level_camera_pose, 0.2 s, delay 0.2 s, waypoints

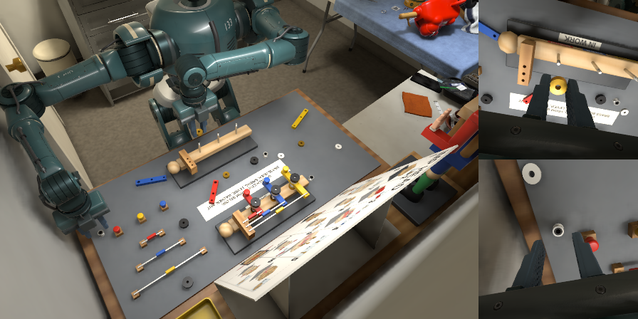R -365 778 339, 0 100 -1, 82 0 58, 36. L -104 671 598, 1 100 0, 82 -1 57, 21. Base. Camera 1699, 2 80 59, 100 -2 0
R409695335500600499582500558036 L474668400501600500582499557021 B500500500

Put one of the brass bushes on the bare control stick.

R409695335500600499582500558037 L474670400501600500582499557000 B499500500
